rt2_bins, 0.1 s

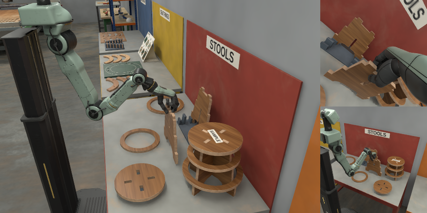R 619 -94 272, 15 -13 -98, 98 13 14, 9, tips 20 39 148, 31 67 150, 8 68 150, -14 52 67. Base. Camera 483 -1381 976, 6 88 -46, 100 -8 -2

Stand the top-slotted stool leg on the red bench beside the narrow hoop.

0 128 128 128 128 128 128 255 128 128 128 128 128 128 128 128 128 128 128 128 128 128 128
